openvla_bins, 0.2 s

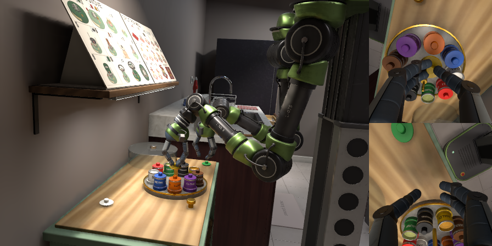R 90 147 1323, -5 98 17, 81 14 -57, 33, tips 0 -26 145, 12 24 146, -12 24 147. L -34 150 1100, -6 98 18, -98 -3 -18, 4, tips 0 14 145, 12 -6 146, -12 -9 146. Base. Camera 477, 5 -98 -18

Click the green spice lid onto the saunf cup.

135 126 163 126 135 128 68 128 128 128 128 128 128 128 128 128 148 128 155 128 128 128 0 128 128 128 128 128 128 128 128 128 128 128 128
